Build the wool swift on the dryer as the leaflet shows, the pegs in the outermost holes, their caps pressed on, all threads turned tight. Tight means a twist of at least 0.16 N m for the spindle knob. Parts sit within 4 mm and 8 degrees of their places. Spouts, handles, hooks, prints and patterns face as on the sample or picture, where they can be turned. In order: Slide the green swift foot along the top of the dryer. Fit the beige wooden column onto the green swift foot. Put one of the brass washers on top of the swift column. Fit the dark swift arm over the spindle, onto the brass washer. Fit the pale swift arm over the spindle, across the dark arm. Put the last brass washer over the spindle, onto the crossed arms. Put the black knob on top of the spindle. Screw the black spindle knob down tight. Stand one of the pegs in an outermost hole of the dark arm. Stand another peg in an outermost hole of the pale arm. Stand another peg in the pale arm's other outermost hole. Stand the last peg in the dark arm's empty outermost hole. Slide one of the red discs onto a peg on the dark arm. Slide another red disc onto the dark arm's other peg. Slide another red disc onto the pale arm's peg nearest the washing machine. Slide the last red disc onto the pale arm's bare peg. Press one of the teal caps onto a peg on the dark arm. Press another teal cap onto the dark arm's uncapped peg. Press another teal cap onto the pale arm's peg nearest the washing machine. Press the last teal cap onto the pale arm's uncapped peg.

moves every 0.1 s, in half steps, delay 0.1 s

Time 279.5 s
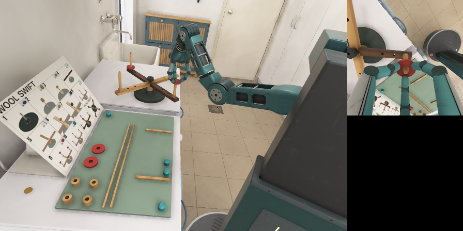C536 R515612472499600500532500405032t500478651i523513652m478513652e558597421

R503576500
R503562500
R500542500m509495496
R500522500t500500499i496498498m505497498
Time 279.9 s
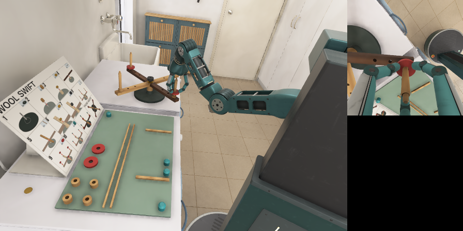C536 R515626472500600500532500405032t500478651i523513652m478513652e561606419

Rt500491501i504502500m496502499
R500502500t500486501i509505500m490506500
R500500500t500487502i510506501m489507501
Ri507504501
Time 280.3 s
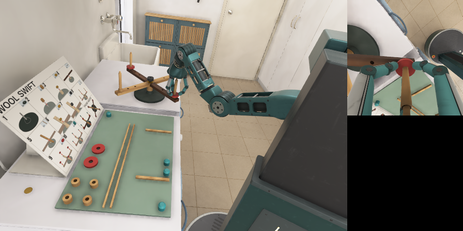C536 R515629472500600500532500405042t500470652i526515652m475514652e562607418

Rm497502500
Rt500499500
hold
R500494500
R500468500
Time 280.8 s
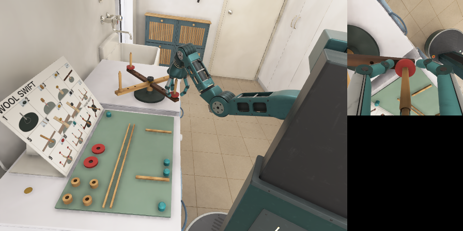C536 R515629472500600500532500405058t500463653i532519653m468519652e562607418

R500434500t500501500i499500500m501500500
R499404501
R500396508
R504414543
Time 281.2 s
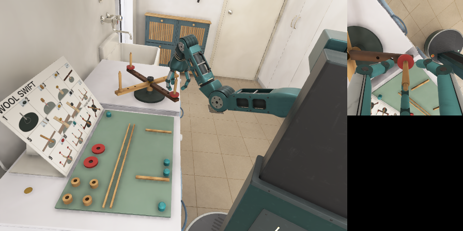C536 R515618472499600500532500405057t500463653i532518653m468518652e559601420

R510446578500498497500
R514480588
R516498573500498500500
R511504541
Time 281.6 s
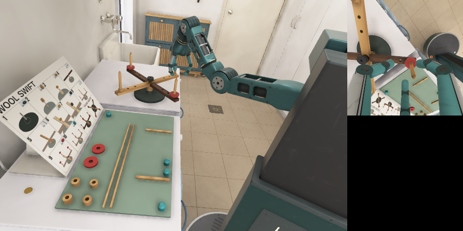C536 R516605484501600500533500406056t500464653i532518653m468518652e559585428

hold
R499500499501500501500
R499500499
hold
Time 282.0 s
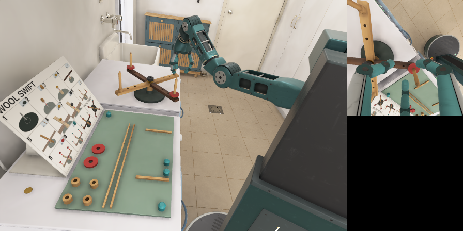C536 R518606489500600500533500406056t500464653i532518653m468518652e561582431

hold
B501500502
B503500509
B506500519
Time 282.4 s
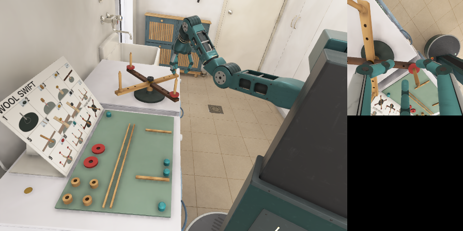C536 R517606490500600500533500406056t500464653i532518653m468518652e561582431

B509500529
R497500500 B512500539
B515501548
R499500499 B518501556
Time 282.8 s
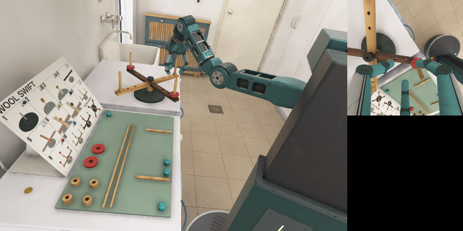C536 R509606485500600500540500409056t500464653i532518653m468518652e557582430

B520501563
B522501569
R500500500 B524502575
R499500499 B526502579
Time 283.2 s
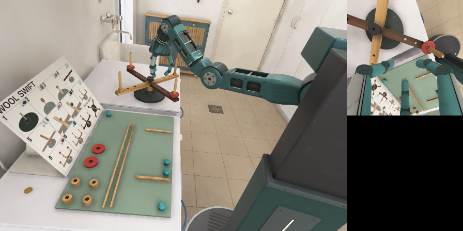C536 R490606473500600500556500417056t500464653i532518653m468518652e547582427

B527502582
B527502584
B527502586
B527502585
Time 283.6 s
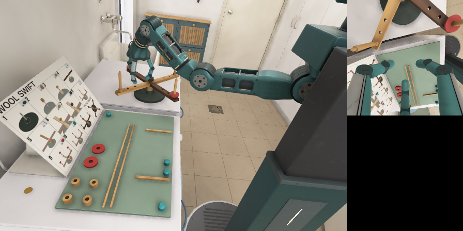C536 R468606452500600500574500432056t500464653i532518653m468518652e535582420

R499500499 B526502583
B525502581
B524502577
B522502570
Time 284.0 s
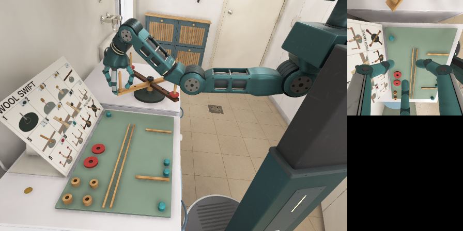C536 R452606425500600500588500452056t500464653i532518653m468518652e524582411

B520502564
R501500501 B518502557
B516501549
B513501539
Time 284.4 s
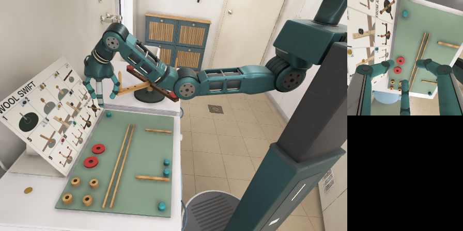C536 R444606402500600500595500469056t500464653i532518653m468518652e518582402

R500498503 B509501530
B506501521
R501498501 B503501512
R501500501
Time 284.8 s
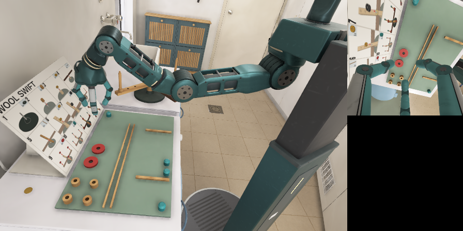C536 R442606392500600500598500478056t500464653i532518653m468518652e515582397

hold
hold
hold
R497526497 B500500500
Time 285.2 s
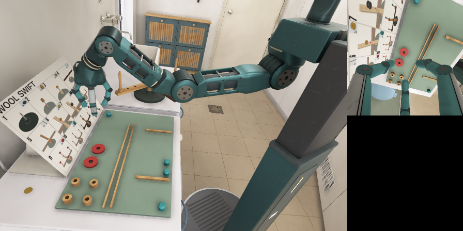C536 R442606391500600500598500479056t500464653i532518653m468518652e515582397

R495556494
R495586491500498500500
R495596491
R500604492500498500500
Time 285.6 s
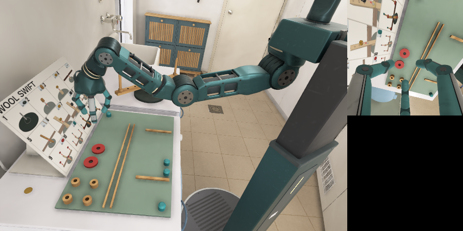C536 R441615390500600500598500479056t500464653i532518653m468518652e516587397

R503600492
R504586493
R504562496500498500500
R503534497
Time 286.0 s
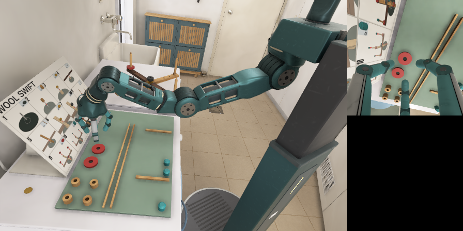C536 R441636388500600500598500480056t500464653i532518653m468518652e520598397

hold
hold
hold
R500528500
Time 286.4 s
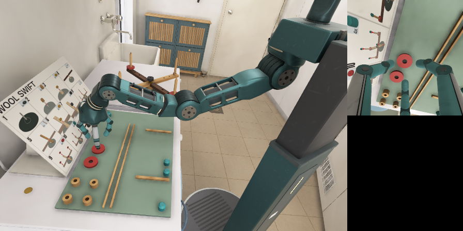C536 R442640388500600500598500481056t500464653i532518653m468518652e521600397

R500554500499500501500
R503562500
R500544500t500503500i497498500m502499500
R500526500t500509500i492495500m507496500
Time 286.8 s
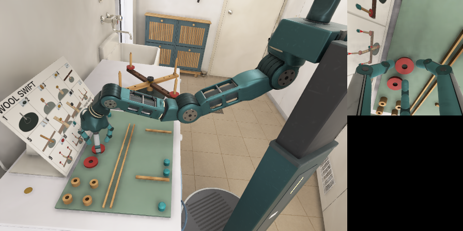C536 R442649388500600500598500481056t500464653i532518653m468518652e523603397

R500510500t500512500i489494500m510494500
Rt500513500i489494500m510494500
Rt500504500i495497500
Rt500503498i494496497m504498498
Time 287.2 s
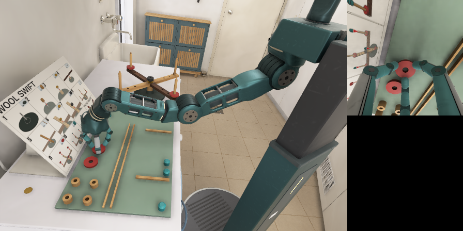C536 R441651388499600500598501481037t500475653i524514654m476514653e523604398

Rt500506497i490494495m508495496
Rt500509497i489494495m509495496
Ri488493496m511494497
Rt500509497i487492495m512493496
Rt500509496i486492494m513492494
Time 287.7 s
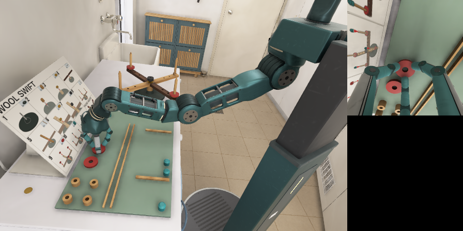C536 R442651388499600500598501481032t500478652i522512653m477513652e523604398

Rt500510496i485491493m515491493
hold
hold
R500486500
R497466508501502499500
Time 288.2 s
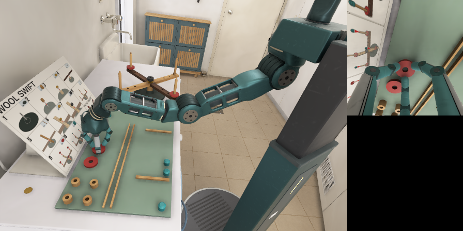C536 R442651388500600500598500481032t500478652i521512653m477513653e523604398

R486444541501510501500t500509496i486492494m514492494
R481440576501518501500t500508497i488493495m512493495
R477436598500522503500
R480438601499524501500
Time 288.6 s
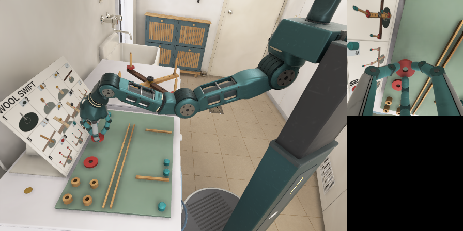C536 R439640398499600500596501473032t500478652i521512653m477513653e520600401

R485438601499524501500
R488440601501524501500
R494440602501522501500
R498438603501524501500
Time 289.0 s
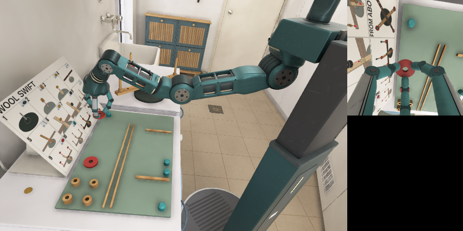C536 R436628419498600500590502457032t500478652i521512653m477513653e516592410

R504438603501524501500
R508440602501524501500
R511440599500522503500
R517438600500522503500
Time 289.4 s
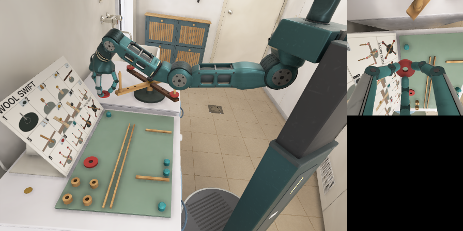C536 R437615440497600501582503442032t500478652i521512653m477513653e514583421

R522438600501524501500
R525440597501524501500
R524450581501520501500
R521460560501514501500
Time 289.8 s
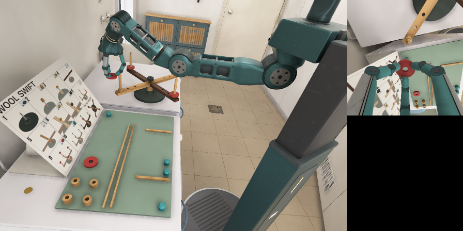C536 R441603460495600502571505430032t500478652i521512653m477513653e515574431

R513478532500508500500
hold
hold
R499500499
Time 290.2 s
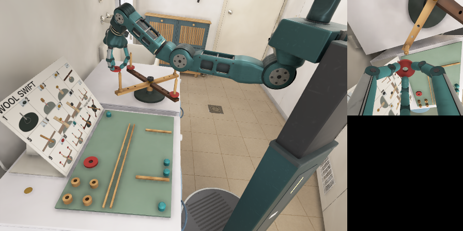C536 R443599466495600502567505426032t500478652i521512653m477513653e515571436

R500500503
R506498521499500496500
R513498540497500491500
R514502541496500493500
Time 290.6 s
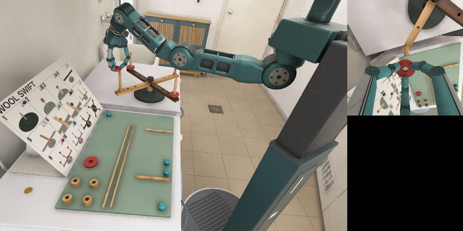C536 R444599468497600502568503426032t500478652i521512653m477513653e515569436

R510510529
R505516514
R501520504
R499522499
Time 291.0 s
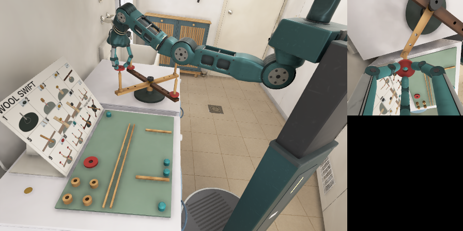C536 R446601474500600500568500426032t500478652i521512653m477513653e517566440

R500528500
R500532500
R501532501
R501522501
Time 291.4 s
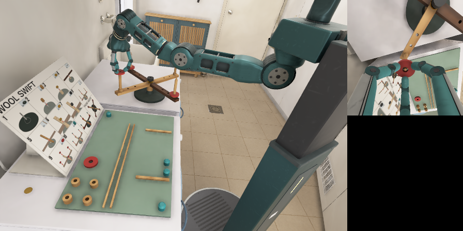C536 R446607474500600500568500426032t500478652i521512653m477513653e517571440

R500508500
hold
hold
hold
R500528500
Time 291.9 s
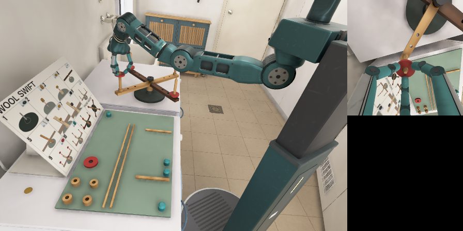C536 R446609474499600500568500426032t500478652i521512653m477513653e517573440

R501556501
R503580500
R501580501
R503566500
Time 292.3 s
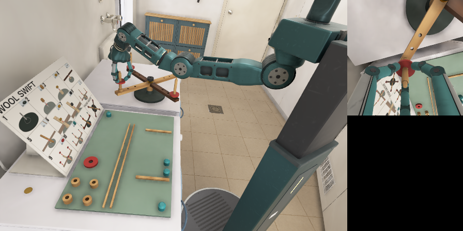C536 R446621474500600500568500426032t500478652i521512653m477513653e518580440

R500544500t500507497
R500520500t500502499i494496497m507496497
R500510500t500492500i503502499m498501499
Rt500485500i510506499m492505499
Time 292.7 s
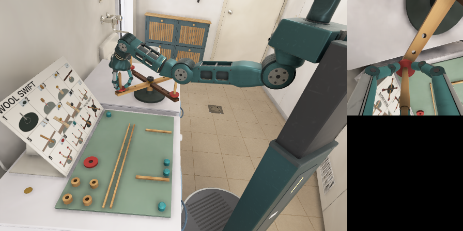C536 R446629474499600500568500426032t500478652i521512653m477513653e519586440

Ri512507500m490506500
Ri509505500m492504500
Ri504502500m497502500
hold
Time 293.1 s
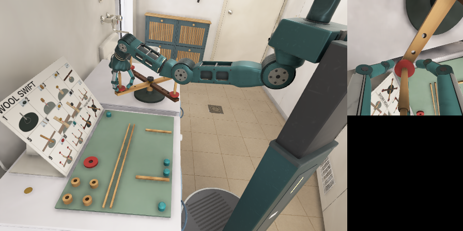C536 R446629474500600500568500426057t500464652i532518652m468518652e519586440

hold
hold
R500468500
R500434500
R499404499t500503499i496497499m504498499
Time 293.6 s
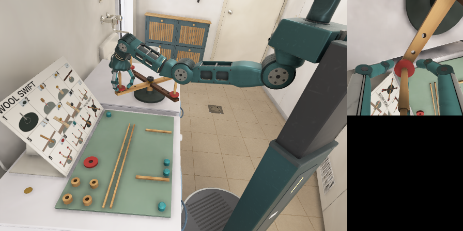C536 R446627474500600500568500426057t500463652i532519652m468518652e519585440

R497400491500498500500t500501500i499500500m501500500
R486426464500492500500t500503499i496497499m504497499
R471466431500482500500t500499501i501501501m499501501
R463506405500476497500
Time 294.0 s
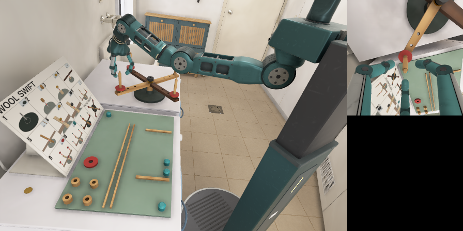C536 R445609471499600500569501428053t500465652i530517652m470517652e517574439

R462524396501474499500
R468534396500476500500
R474536396500476500500
R478536395500474500500
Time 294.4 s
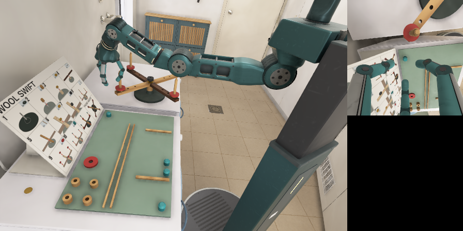C536 R438612451500600501581500441055t500464653i531518653m469518653e514574428

R481540392500474500500
R484540392499474501500
R488538393499476501500
R494538394500476500500
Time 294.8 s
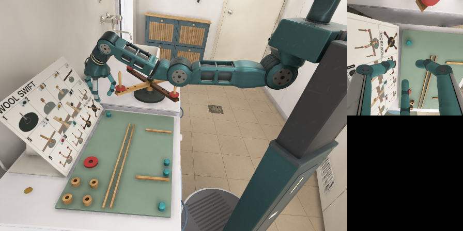C536 R433620429500600501590500456055t500464653i531518653m469518653e513579417

R498536392500476500500
R502536391500474500500
R505536391499474501500
R509538393497476500500
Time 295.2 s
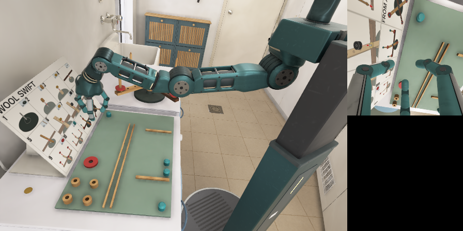C536 R433628407500600501596500473055t500464653i531518653m469518653e514584406

R513536394500476500500
R519536394500476500500
R522536397499476501500
R520530413499480501500
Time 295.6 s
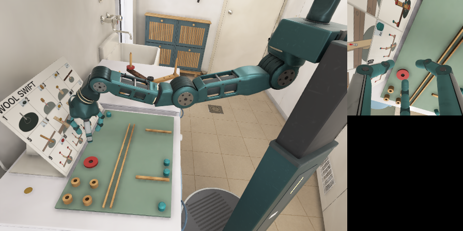C536 R435636385500600501600500490055t500464653i531518653m469518653e517588396

R516524435500486500500
R510512464500492500500
hold
hold
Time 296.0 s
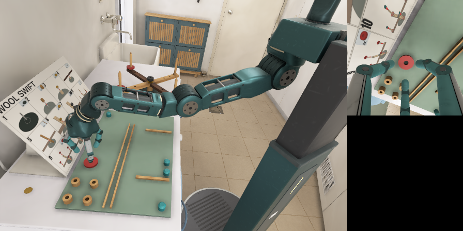C536 R438641371499600501600501501055t500464653i531518653m469518653e519591389

hold
hold
R504528502499500499500
R508554500
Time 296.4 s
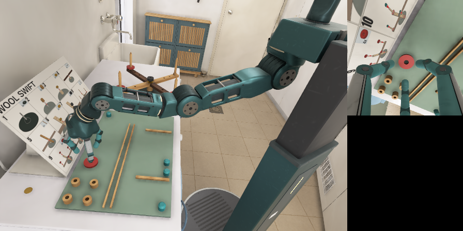C536 R438640371499600500600501501055t500464653i531518653m469518653e519591389

R508560500
R503542500t500503500i497498500m503498500
R500524500t500509500i492496500m508496500
R500510500t500512500i489494500m511494500
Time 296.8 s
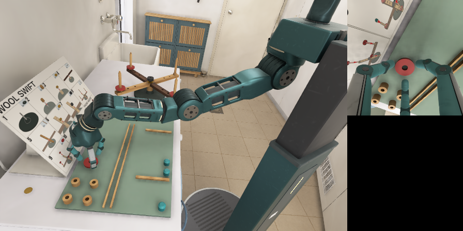C536 R440651371500600500600500502054t500465653i531518653m469518653e521595390

Rt500513500i489494500m511494500
Rt500502499i497498499m502499499
Rt500505497i492495496m507496496
R500506500
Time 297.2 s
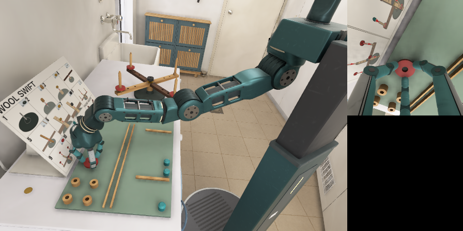C536 R440651371500600500600500501038t500474654i524514654m476514654e521595390

Rt500507498i491495497m509495497
Rt500506499i491495497m509495497
Rt500507498i490494496m510494496
Ri489493496m511493496
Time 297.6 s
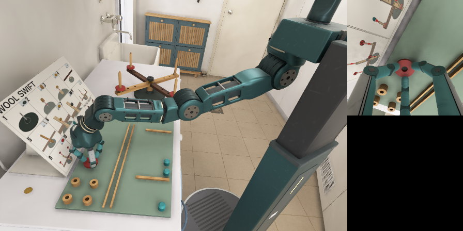C536 R440651371500600500600500501033t500477652i522513652m478513652e521595390

Rt500508497i487493495m513493495
Rt500509496i486492494m514492494
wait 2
R499488501
R498466507500502500500
R498440530500508500500
R500424555503514500500
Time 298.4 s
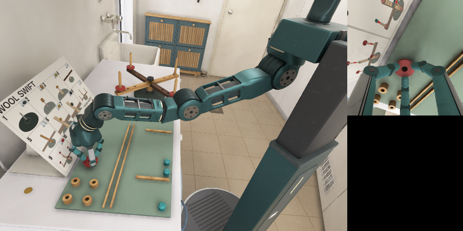C536 R439648371500600500600500501032t500477652i522513652m478513652e521595390

R505416572503520500500
R510416575503522500500
R517418577503524500500
R524420576501524499500
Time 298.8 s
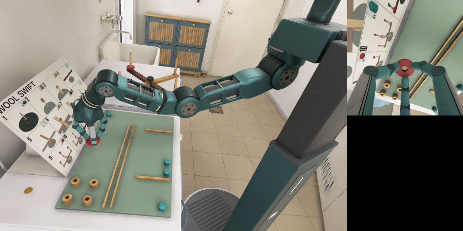C536 R440632384499600501599501489032t500477652i522513652m478513652e519595395

R534422575501526499500
R540426572500526497500
R539438559499522499500
R534454545499516499500
